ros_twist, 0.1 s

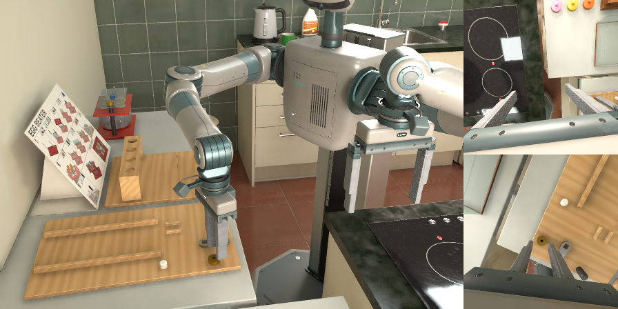R 609 179 56, 0 0 -100, -18 -98 0, 42. L 413 475 263, 0 0 -100, 91 -42 0, 128. Base. Camera 1086 889 743, -53 -71 -46, -80 60 -1

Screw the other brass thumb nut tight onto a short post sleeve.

right_twist: {linear: {x: 0.015, y: -0.003, z: -0.026}, angular: {x: 0.00, y: 0.00, z: 0.00}}
right_gripper: {position: 0.042}
left_twist: {linear: {x: 0.000, y: 0.000, z: 0.000}, angular: {x: 0.00, y: 0.00, z: 0.00}}
left_gripper: {position: 0.128}
cmd_vel: {linear: {x: 0.000, y: 0.000}, angular: {z: 0.00}}
